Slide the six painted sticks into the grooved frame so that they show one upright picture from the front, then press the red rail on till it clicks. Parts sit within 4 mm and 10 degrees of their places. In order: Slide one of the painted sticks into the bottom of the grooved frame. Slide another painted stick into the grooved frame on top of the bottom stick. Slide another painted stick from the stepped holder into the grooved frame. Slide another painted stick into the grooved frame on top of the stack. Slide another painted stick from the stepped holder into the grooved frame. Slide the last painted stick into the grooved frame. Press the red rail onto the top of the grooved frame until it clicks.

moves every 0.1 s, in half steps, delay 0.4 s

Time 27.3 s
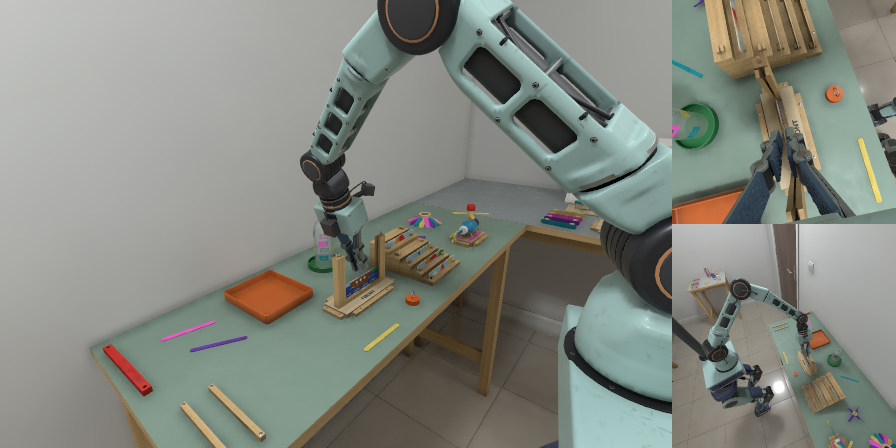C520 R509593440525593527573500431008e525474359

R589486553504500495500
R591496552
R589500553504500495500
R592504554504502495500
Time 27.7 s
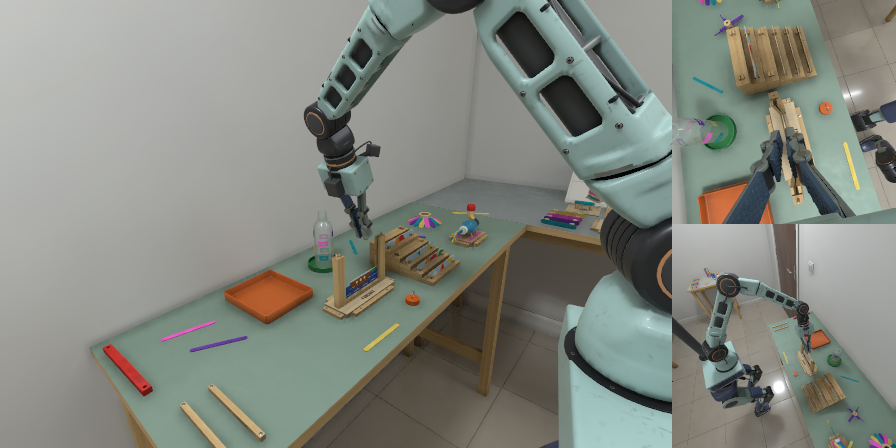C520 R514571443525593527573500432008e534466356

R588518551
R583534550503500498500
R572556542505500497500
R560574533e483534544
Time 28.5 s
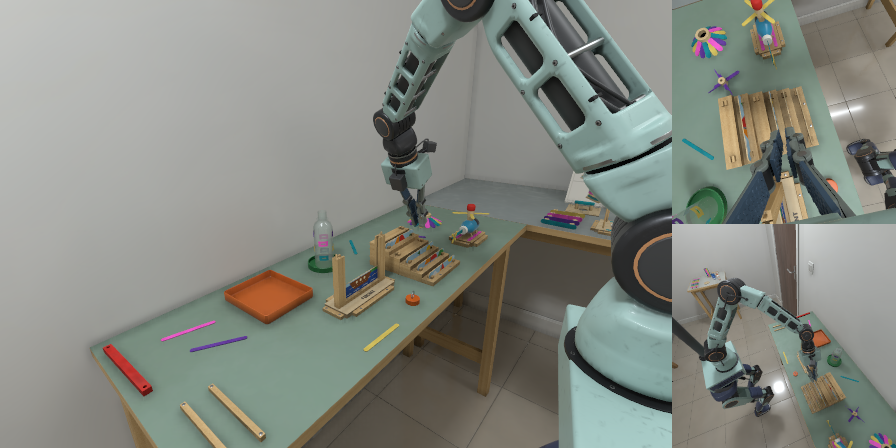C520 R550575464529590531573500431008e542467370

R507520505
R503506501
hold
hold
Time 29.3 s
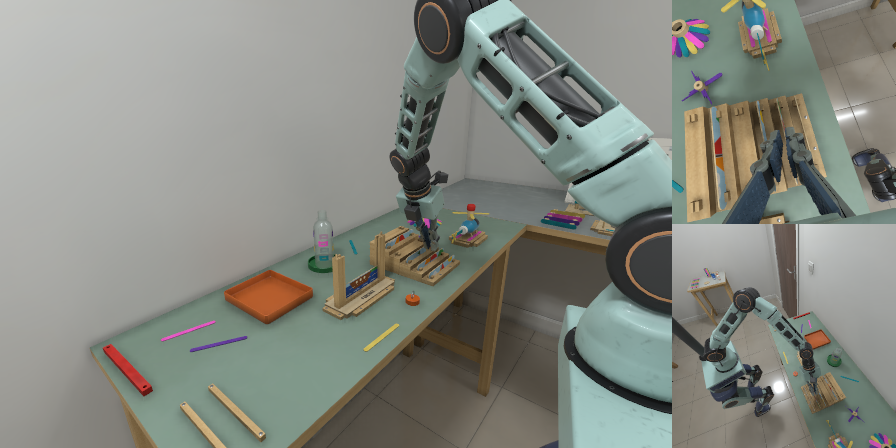C520 R560595470531589533573500431008e539476380

R498516501
hold
hold
R499498498500500500492
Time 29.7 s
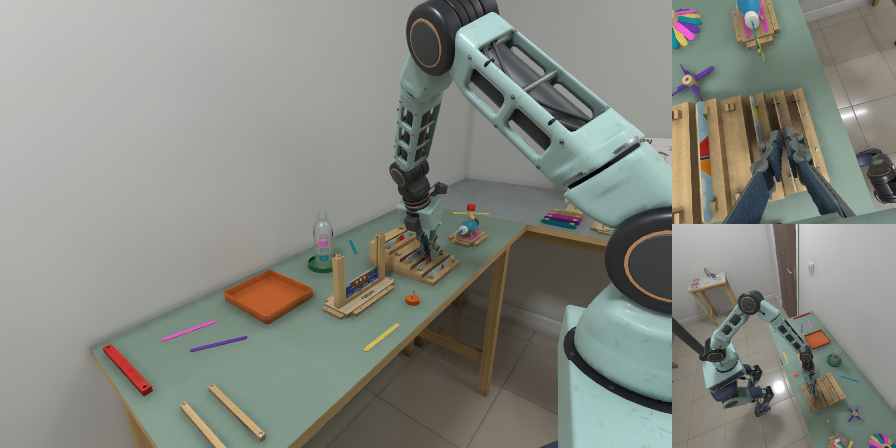C520 R560602470531589533573500431008e537480383

hold
R500500500
hold
hold
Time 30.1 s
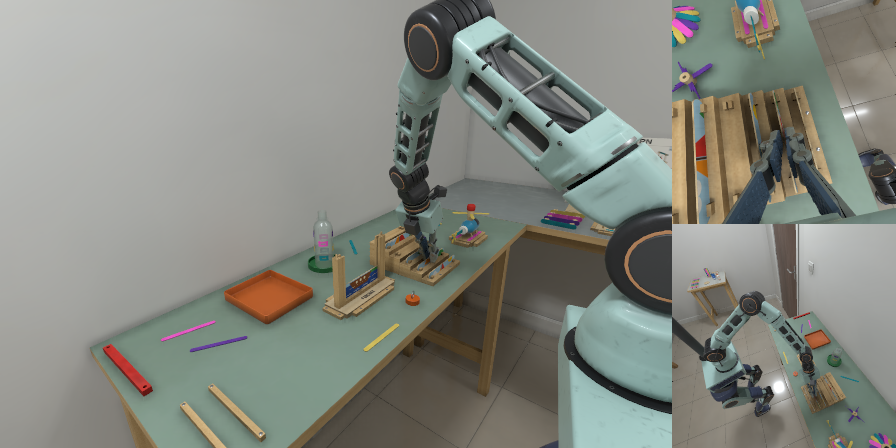C520 R560604470531589533573500431008e536481384

hold
hold
hold
R500478500
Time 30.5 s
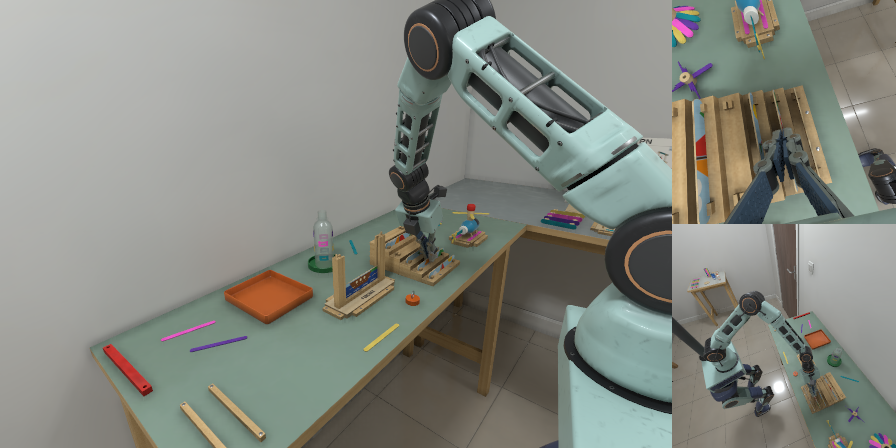C520 R560604470531589533573500431001e536481384

R500452500
R500424500
R500408500
R495394498e521454456
R486398492e516460454
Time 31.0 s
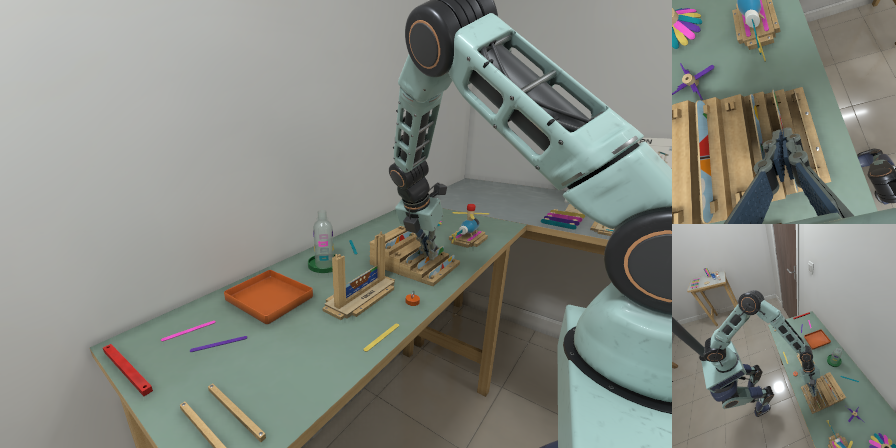C520 R560602470531589533573500431001e537480383

R459420477
R436444463
R416472453
R409492448
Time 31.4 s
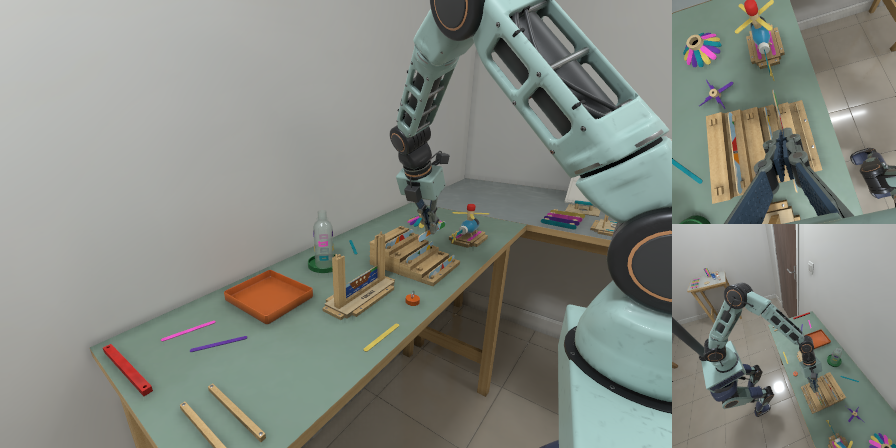C520 R559580470530590533573501432001e542470375

R405500446
R404502444
R407502445
R407502445
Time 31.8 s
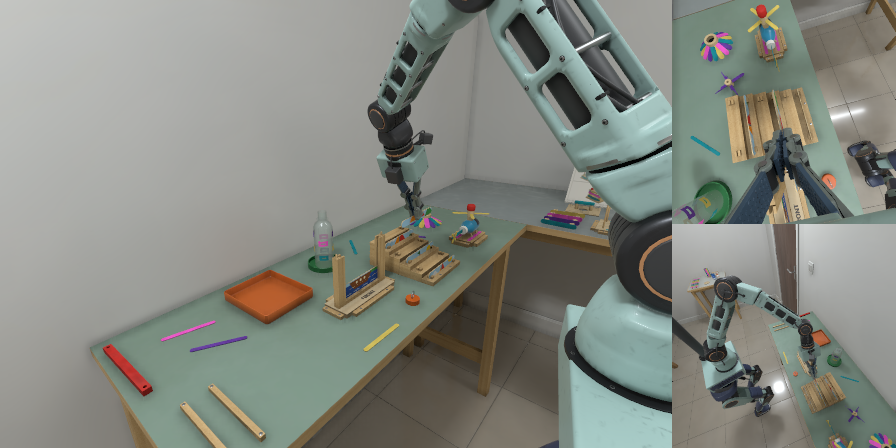C520 R545570461531589533573500432001e542465365

R412502449
R424504455498500501500e471514477
R446512469
R465518478
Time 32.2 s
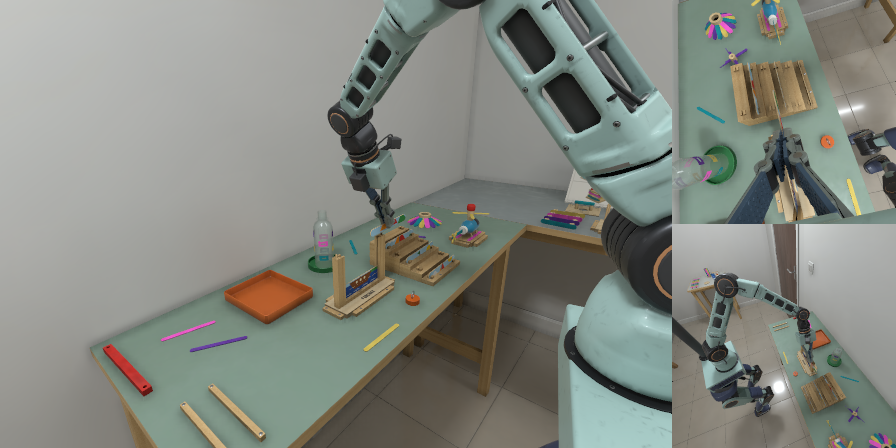C520 R525570449531589533573500431001e536465357

R483514491
R495504498
hold
hold
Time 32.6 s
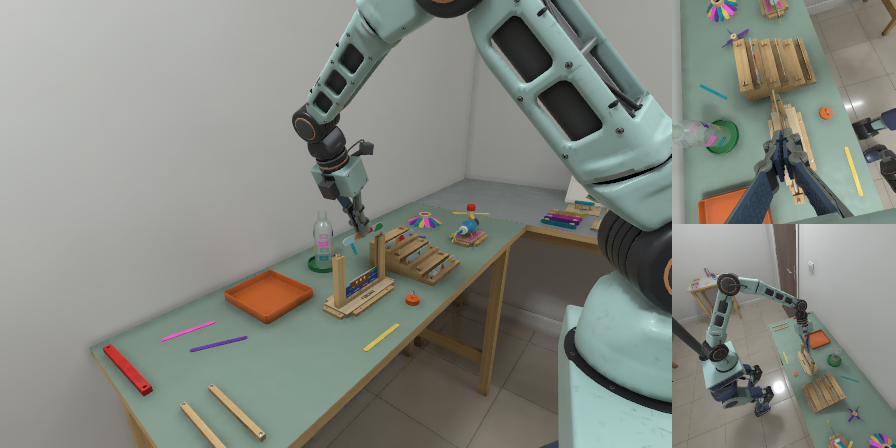C520 R511571441531589532573500431001e530468352

R500510500
R500520500
R500526500
R500530500
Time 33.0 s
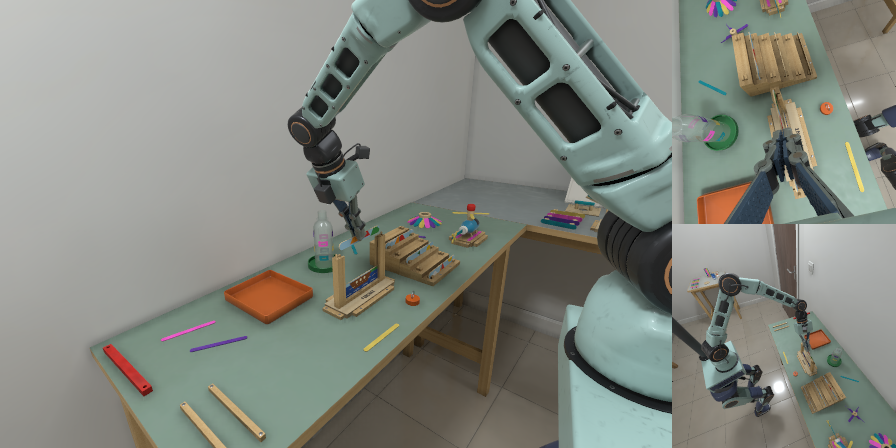C520 R509572440531590532573500431001e529469352

R499544498
R499558498
R500566500
R502564499
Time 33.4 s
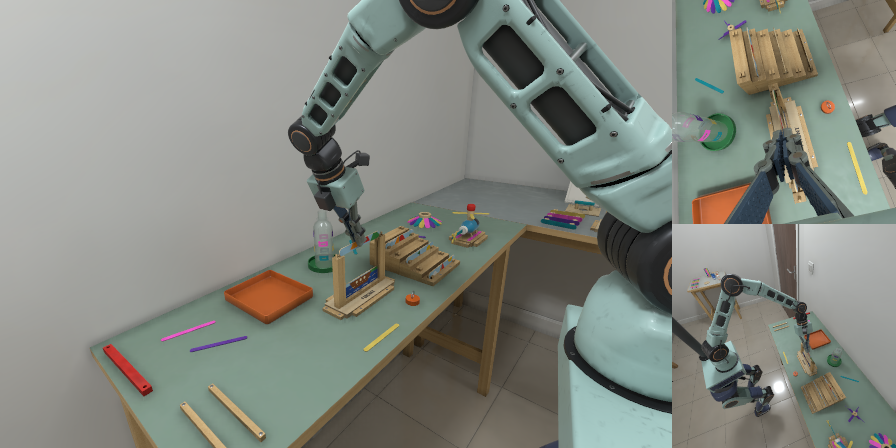C520 R509576440531590532573500431001e528470353

R502550499
R499532498
R499516498
hold
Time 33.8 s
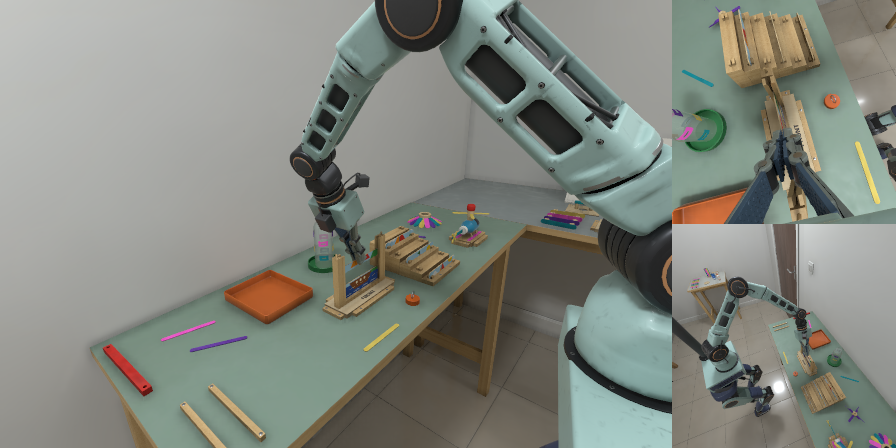C520 R509587440531589532573500431001e523475355

hold
hold
R500500500500500500510
R500500500500500500503
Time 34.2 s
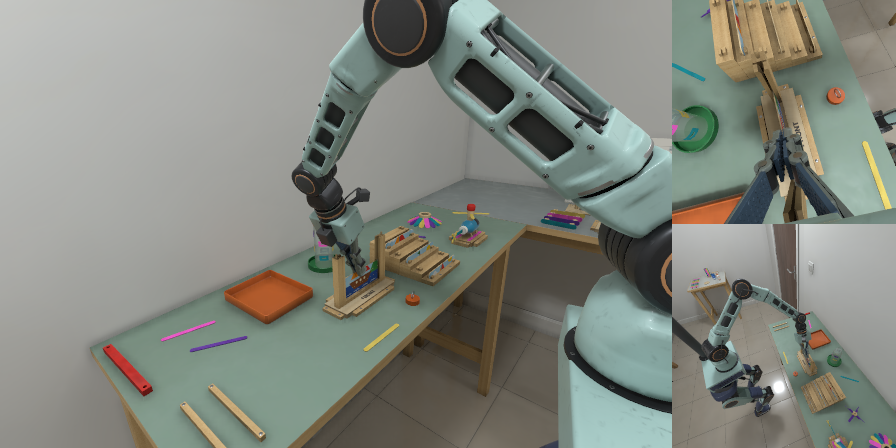C520 R509595439531589532573500431001e520478357

R500488500
R501466502
R501440502e520474486
R498416501e529466482
R506406510e534464488
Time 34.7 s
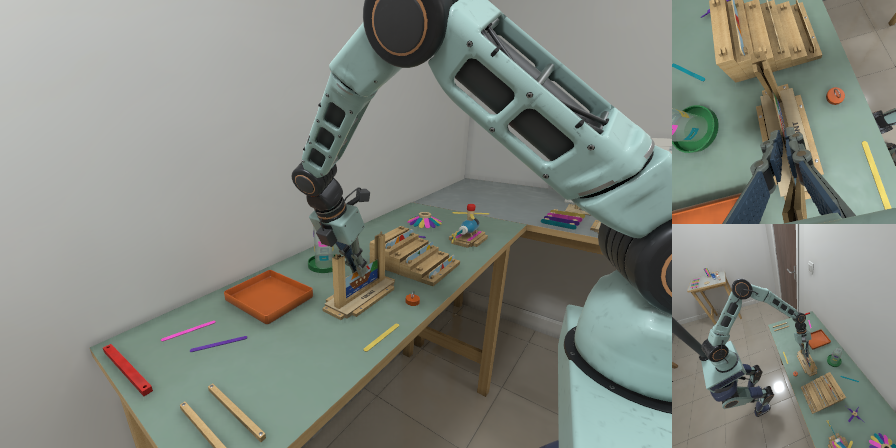C520 R509595439531589533573500431008e520478356

R521412529
R537436553501502497500
R550468573
R557494585503500496500
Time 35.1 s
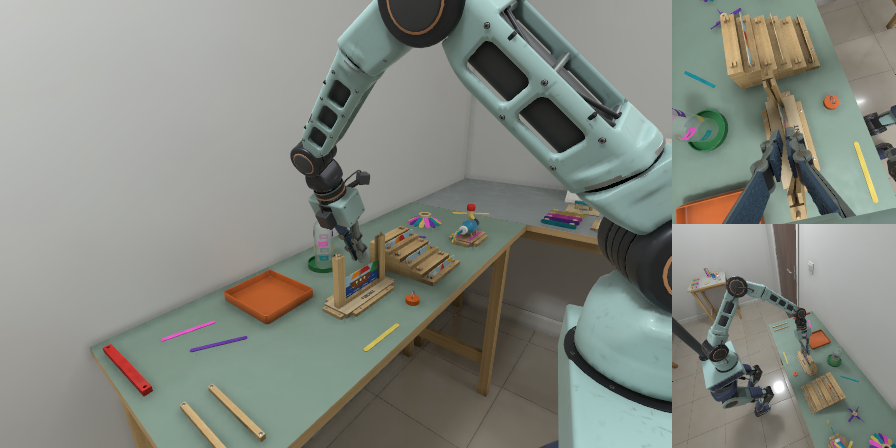C520 R509583439530590533573500431008e525473354

R561500587
R560502586503500498500
R560508586503500498500
R557520585503498498500e503532554
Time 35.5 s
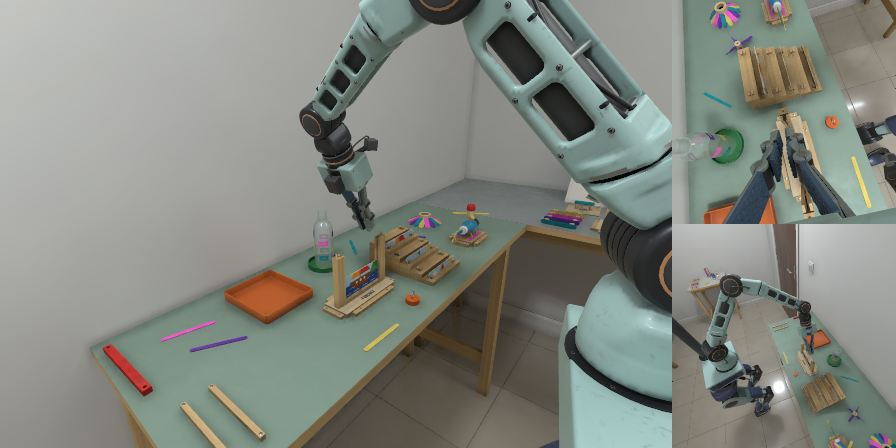C520 R516569450531589532572500431008e531469357

R553536578503498498500
R547548568
R538556555
R529554539502500499500
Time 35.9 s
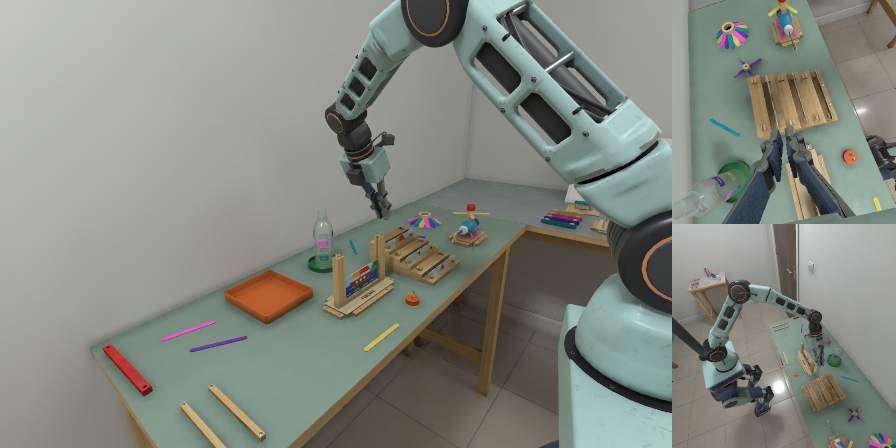C520 R527570466533588534572499431008e532473370

R517544527
R511528515
R504510507
hold
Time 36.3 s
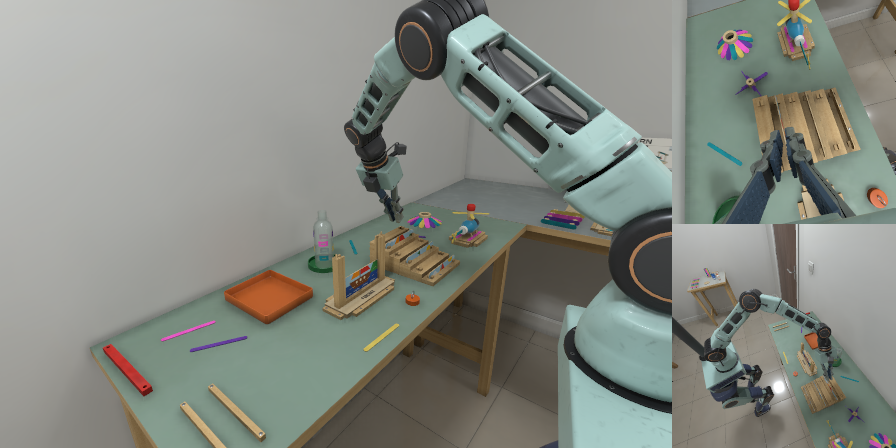C520 R539579484534588535573499431008e533482382

hold
hold
R500520500502500499500
R500542500
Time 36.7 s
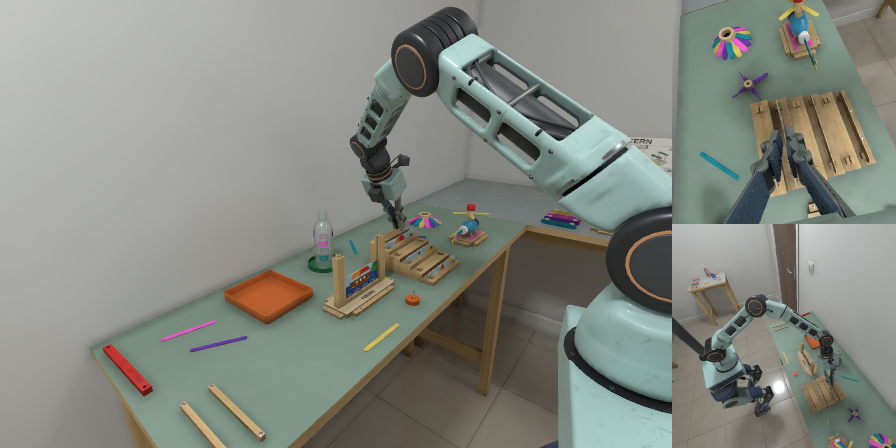C520 R541586488534587535572499431008e532486386

R499544498
R500530500
R500516500
R500506500
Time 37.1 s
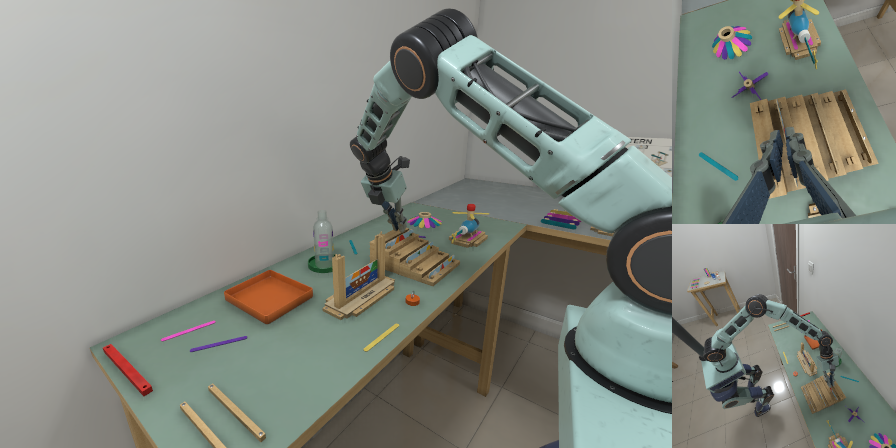C520 R541589488534587536572500431008e532487386

hold
R500500500501500502492
R500500500
hold
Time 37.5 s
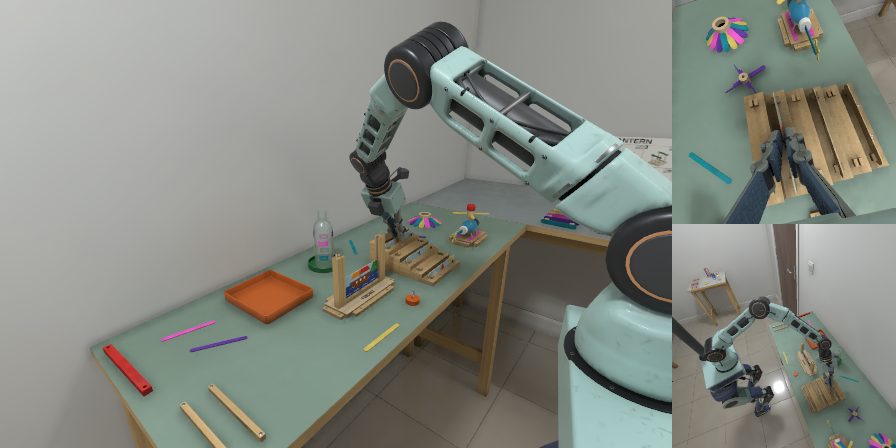C520 R541594488535587536573500431008e530490388

hold
hold
hold
hold
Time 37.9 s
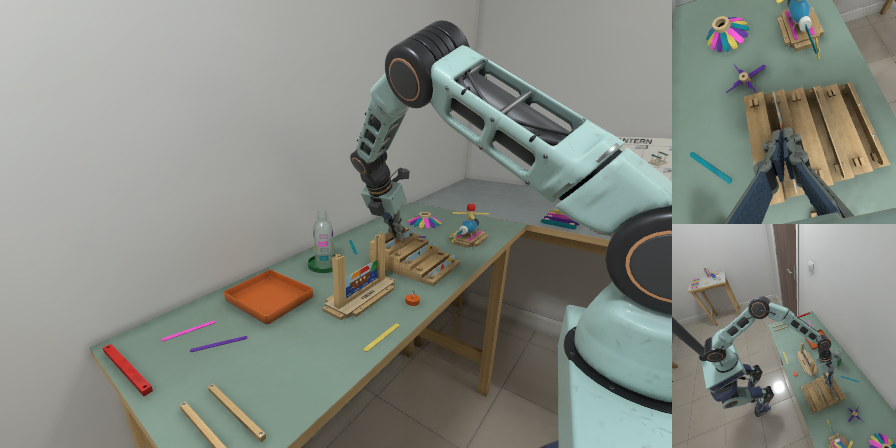C520 R541595488534587536573501431002e531490388

hold
R500478500
R500452500
R499422498
R493408492e512460473
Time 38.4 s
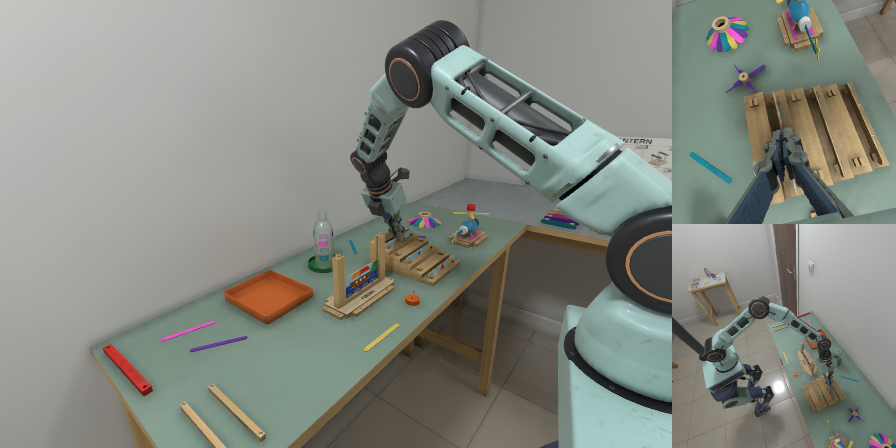C520 R541594488534587536573501431000e531490388

R479410471e503458457
R461430444499500498500
R449458425
R440484414
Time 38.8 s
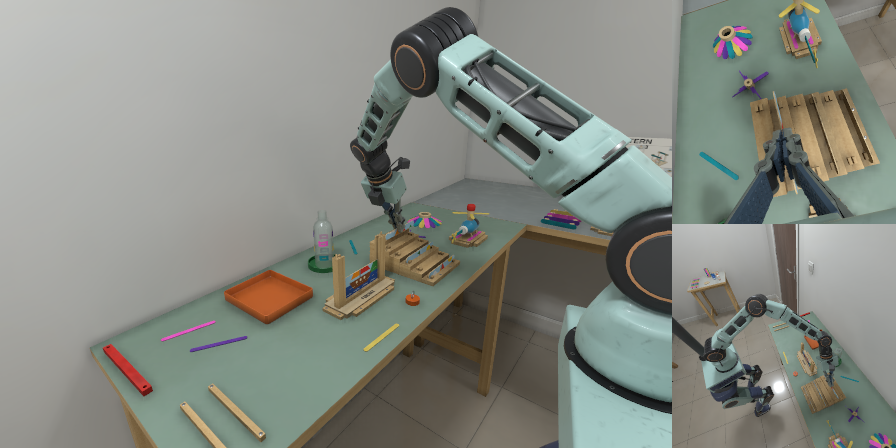C520 R541585488534587537573501431000e533485385

R437498412
R438500411
R437502409
R437502409e484488443
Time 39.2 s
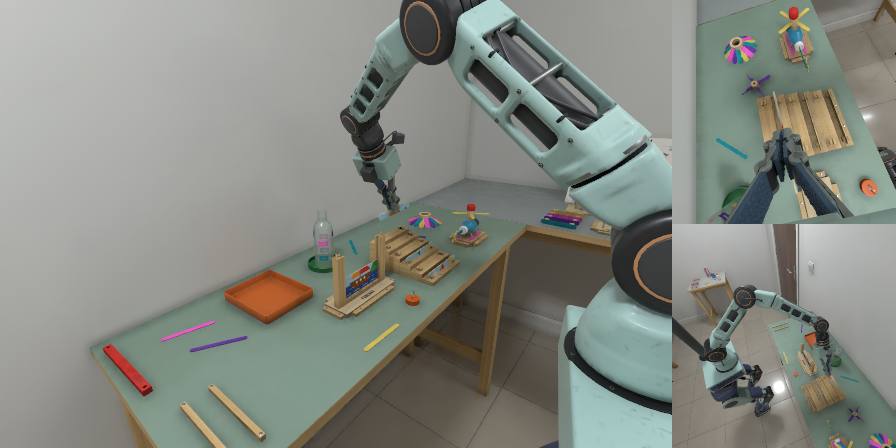C520 R534570477534587537573501432000e533476374

R441502416e485492449
R449504425e490494458
R464512449e490500474
R476518465e489504485
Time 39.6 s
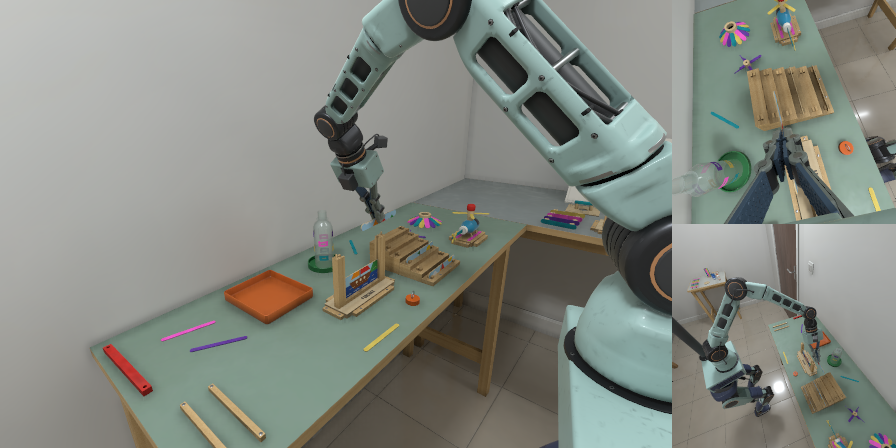C520 R523570460534587537573500431000e530471360

R488514484e494504494
R497506495498500501500e497502499
R500500500
hold
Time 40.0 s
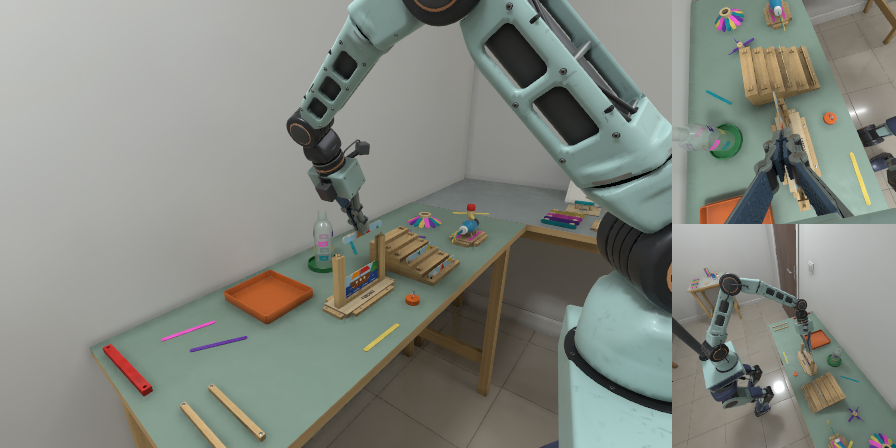C520 R511570443534587537573500431000e527470350

R500502500
R500510500
R500518500
R500526500
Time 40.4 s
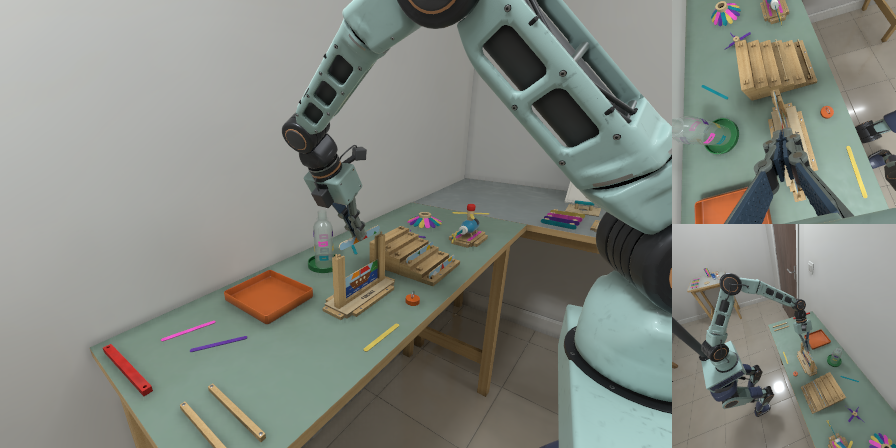C520 R509573440534587536573500431000e526470350

R500530500
R500538500
R500544500
R500548500
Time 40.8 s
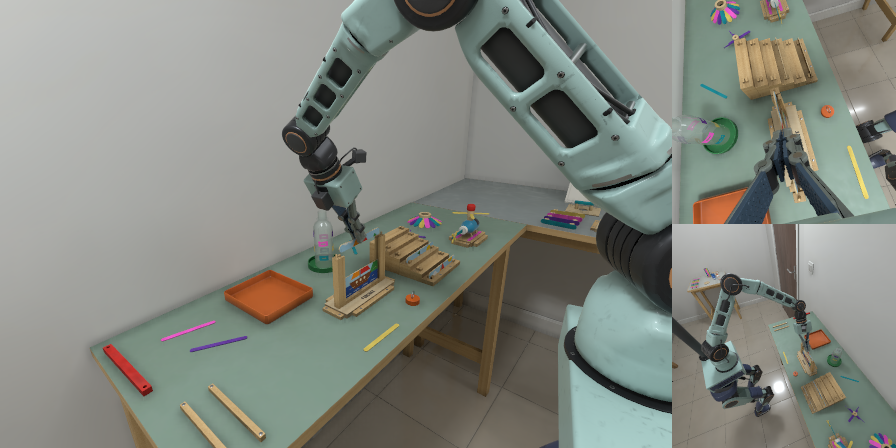C520 R509574440534587536573500431000e526471350

R500544500
R499536498
R499524498
R500512500
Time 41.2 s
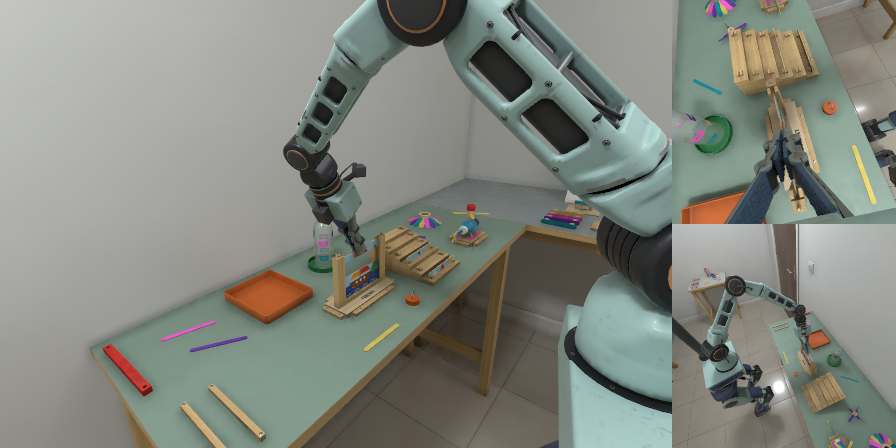C520 R509583440535587536573499431000e522474351

hold
hold
hold
hold
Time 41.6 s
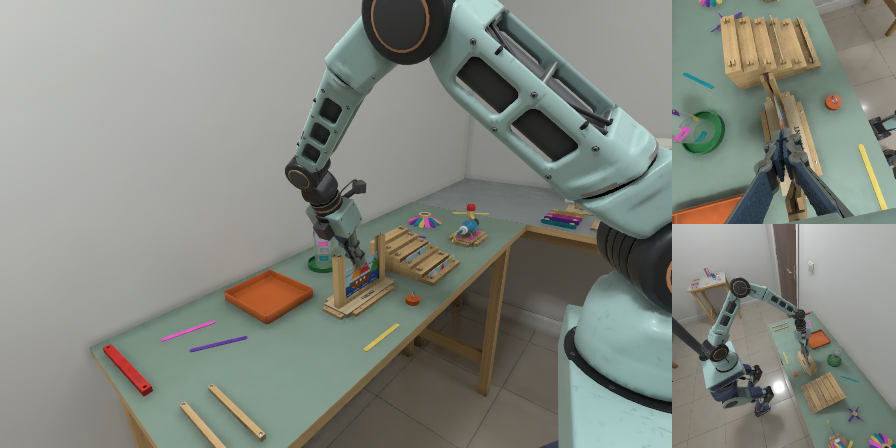C520 R509590439534587536573500431000e519478353

R500500500500500500510
R500500500500500500503
R500490500
R500470500
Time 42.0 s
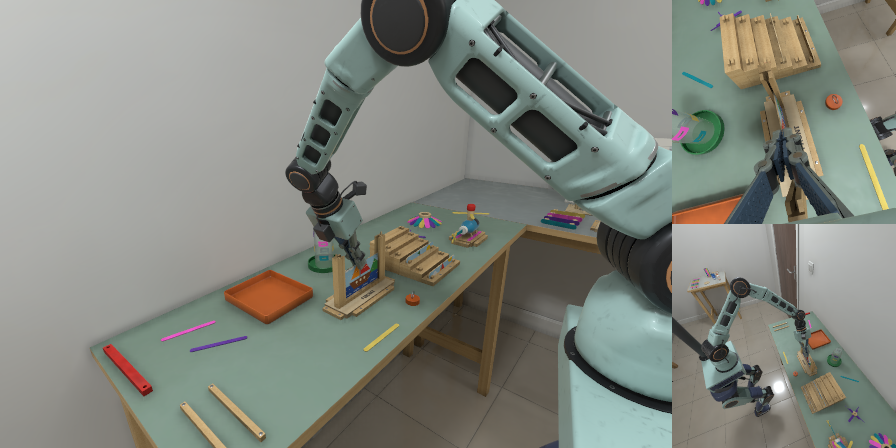C520 R509591439534587536573500431000e519478353

R501444502
R504420503
R518416508
R546432520e541466495
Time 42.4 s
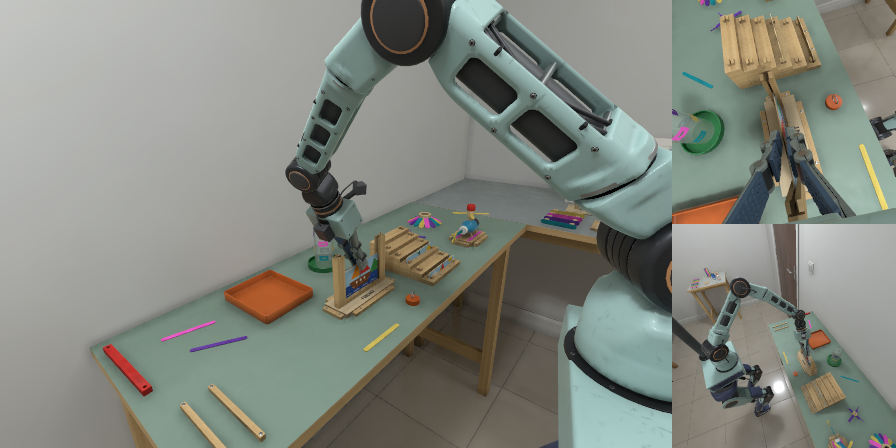C520 R509590439534587536573500431008e520478353

R572456531e540472505
R587480536498502501500e536478514
R596494540
R597500542
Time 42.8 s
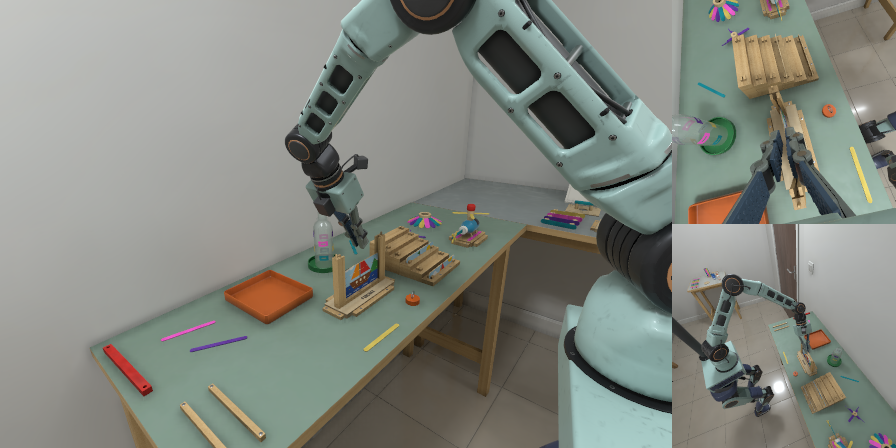C520 R510575440534587536573500431008e527470351

R593502539
R593506539
R592518538500500500500
R582538536
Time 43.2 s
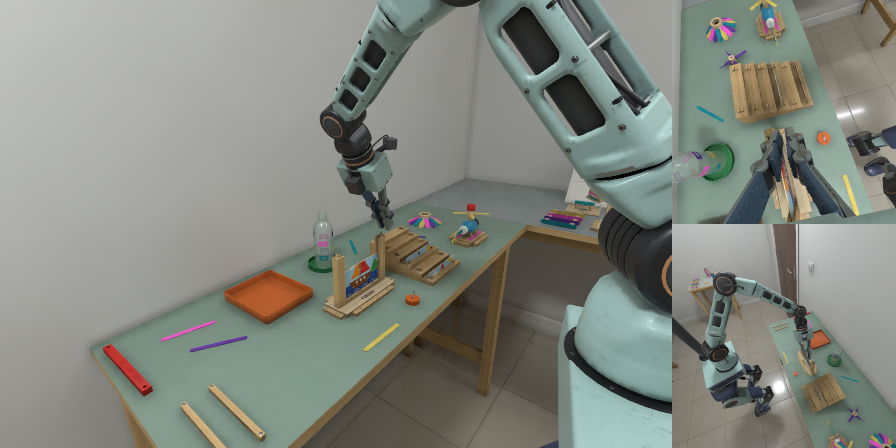C520 R528569448533588535572500431008e535465354

R572558531
R557576523
R547582517
R536578514
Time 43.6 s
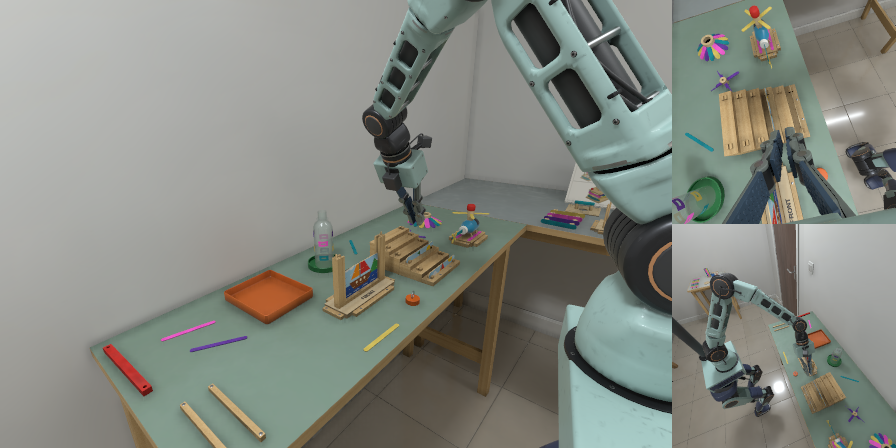C520 R546570456533588535572500431008e541463360

R526566510e486532540
R520550507e489526529
R512532505e495518519
Re499506507
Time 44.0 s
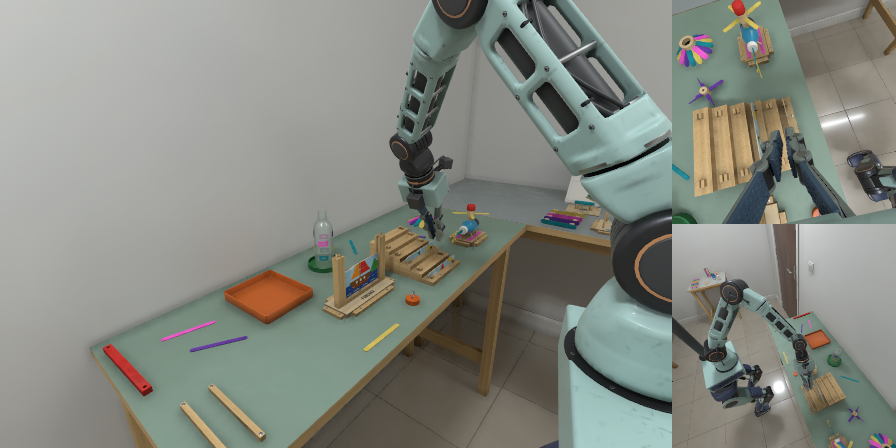C520 R561586462533588535572500431008e540469371

R501502502
hold
R500500500498500501500
hold
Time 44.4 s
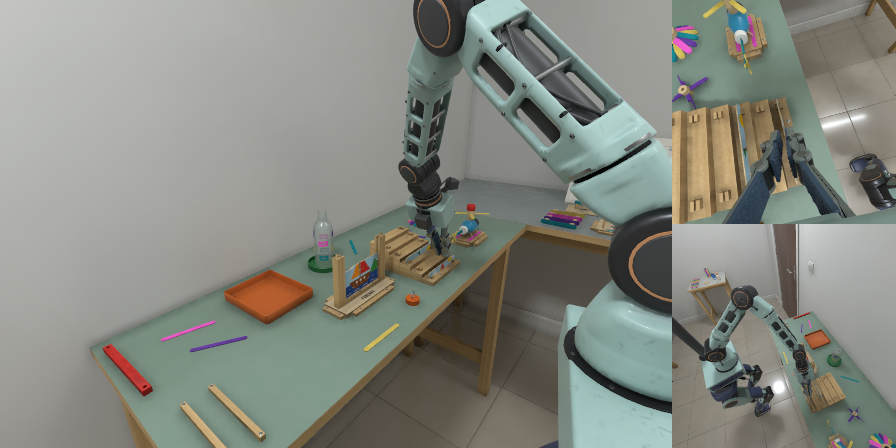C520 R566597464533588535572500431008e538475378

hold
R500522500
R500544500
R500546500
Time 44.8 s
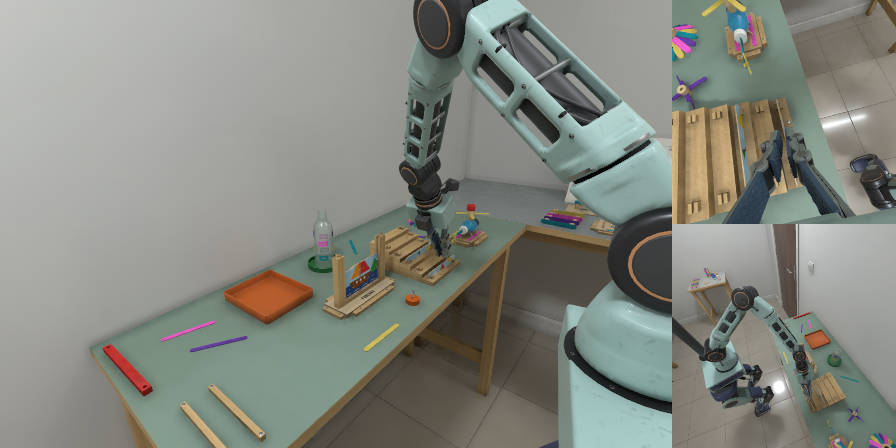C520 R566598464533588535572500431008e538475378

R500530500
R500514500
hold
hold
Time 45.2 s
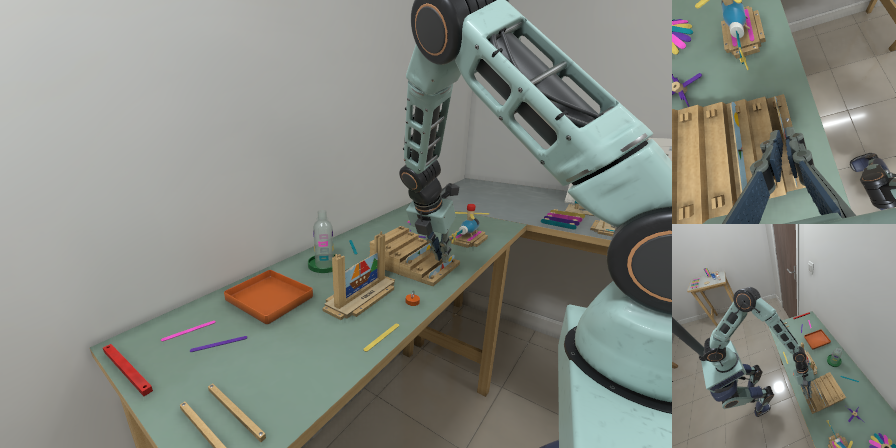C520 R566602464533588534572500431008e537477381

R500500500500500500492
hold
hold
hold
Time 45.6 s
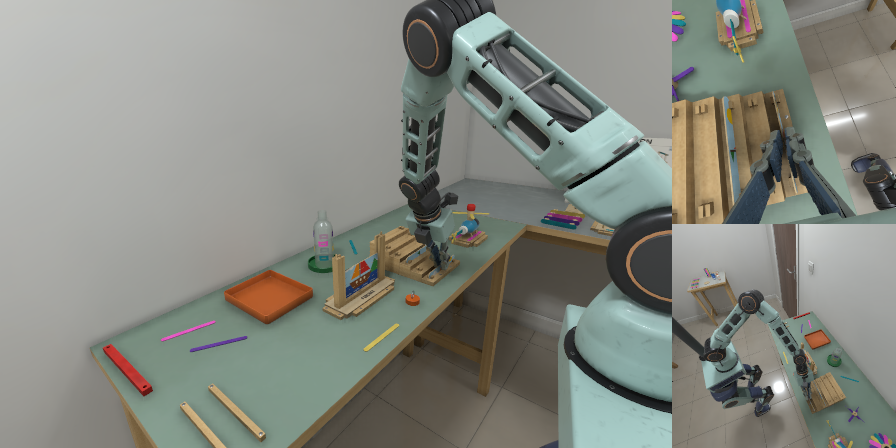C520 R566607464533588534572500431008e536480383

hold
hold
hold
hold
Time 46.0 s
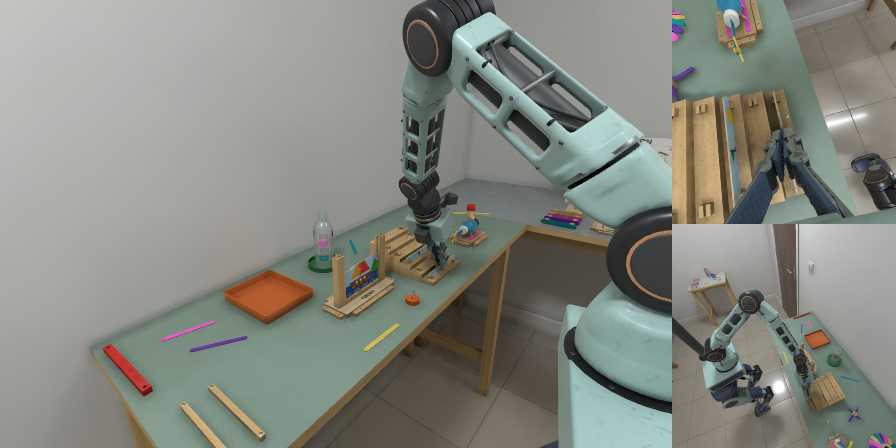C520 R566607465533588534572500431001e536480383

R500480500e500490488
R500456500e508476477
R500428500
R500412500
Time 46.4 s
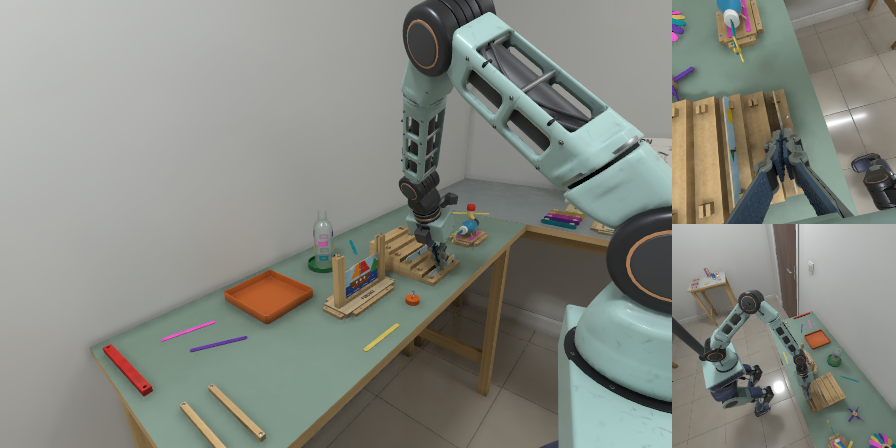C520 R566607465533588534572500431001e536480383

R498404501
R496400500
R477406492
R455420482
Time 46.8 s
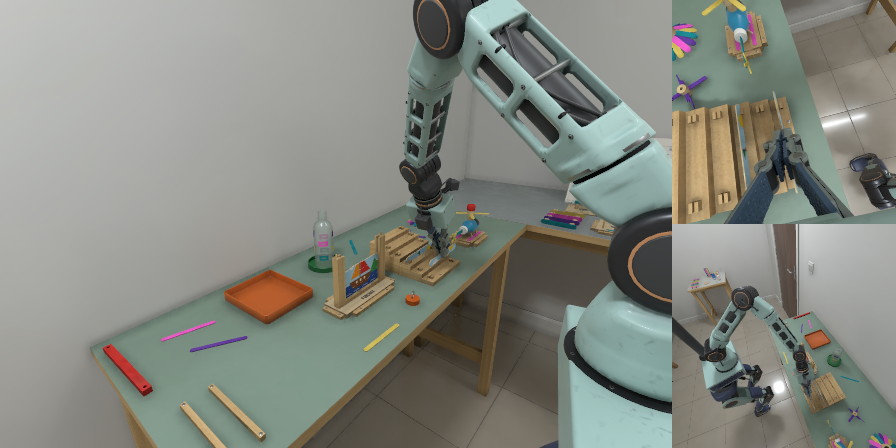C520 R566595464533588534572500431000e538475378

R431450472
R413478464e471498461
R405494462
R405500462
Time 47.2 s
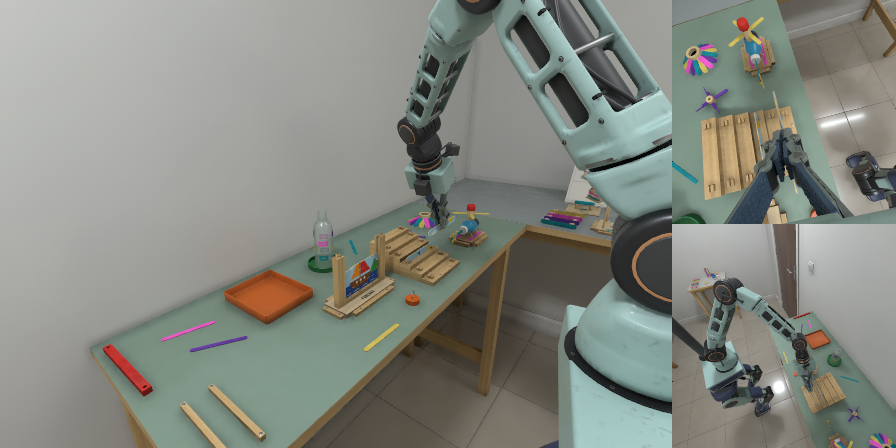C520 R563575463532588534572500431000e546464368

R405502462
R404502460
R406502459
R409500461
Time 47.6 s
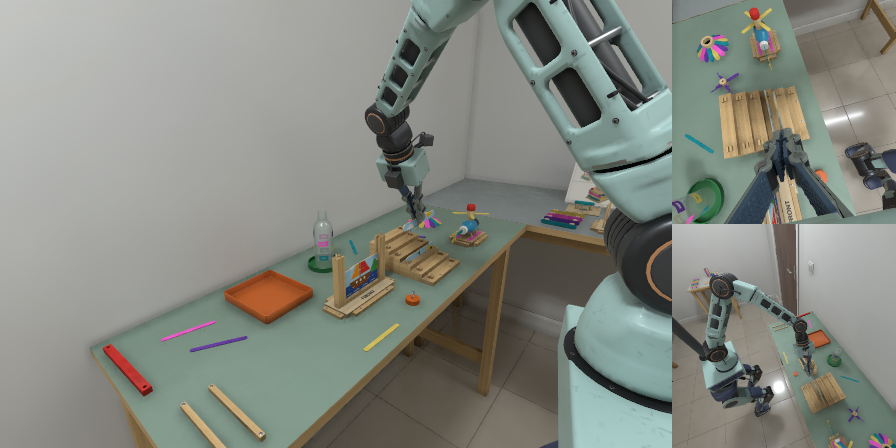C520 R545570455533588534572500431000e542463360

R416502465
R425506469
R446512478
R467518486e479514491
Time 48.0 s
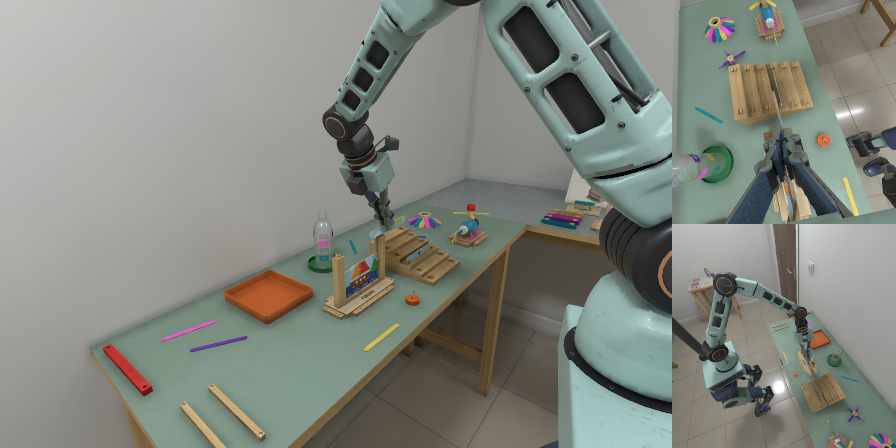C520 R527570447534588534572499431000e535465354

R484514493
hold
hold
hold
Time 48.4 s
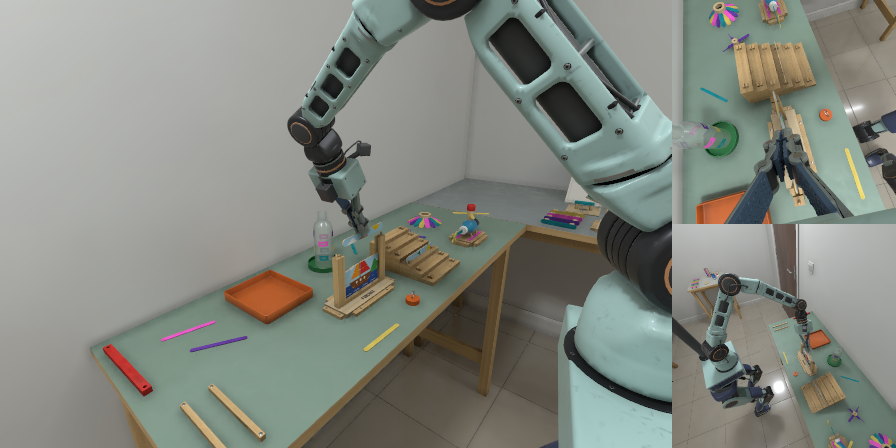C520 R510571440534588534572499431000e529468352

R500508500
R499518498
R499526498
R498532501
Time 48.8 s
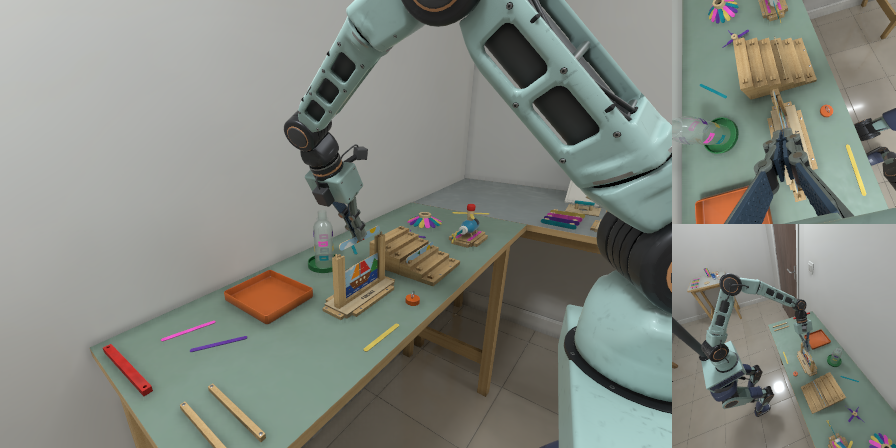C520 R509573440533588534572499431000e528470351

R501538502
R500542500
R500538500
R500530500
